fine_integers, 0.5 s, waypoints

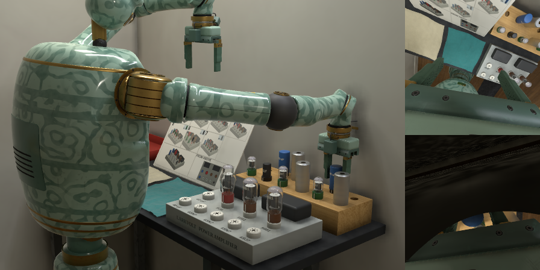R 627 -355 118, 1 0 -100, -1 -100 0, 52. L 443 34 414, 0 0 -100, 14 -99 0, 110. Base. Camera -636 -1342 624, 60 76 -24, 79 -62 0
62657,-35482,11770,-31397,127,-130,5223,44301,3436,41416,31299,2248,73,11000,0,0,0

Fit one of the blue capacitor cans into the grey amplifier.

62724,-35509,11799,-31398,130,-135,3224,44295,3424,41407,31300,2247,70,11000,-2,2,1
